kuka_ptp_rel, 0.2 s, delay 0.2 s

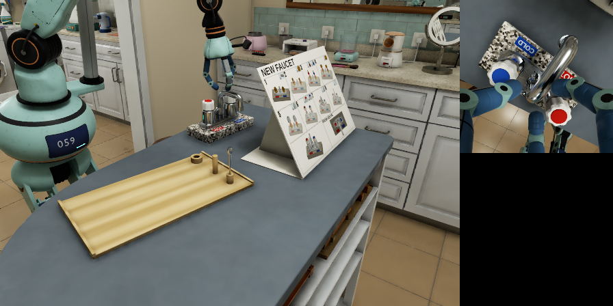R joints -36 28 87 -5 49 127, 463 338 1000, 12 10 -99, 2 -99 -10, 36, tips 0 -26 146, 23 13 146, -23 13 147. Torso joints 266. Camera 1140 -494 1292, -55 70 -45, 79 62 0

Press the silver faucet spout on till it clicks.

PTP_REL {A1 0.02, A2 1.20, A3 -0.06, A4 -0.89, A5 -0.71, A6 0.90}
GRIP(36.3)
